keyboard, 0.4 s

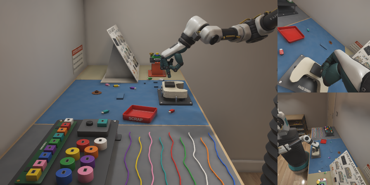R 130 273 1074, 0 100 0, -100 0 4, 0, tips 24 44 82, 17 48 124, 6 43 75, -10 40 66, -22 38 61. Base. Camera 372, 0 31 95, 100 0 0

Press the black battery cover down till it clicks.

> f20 s1 thumb -1 0 -1 little 0 1 -1
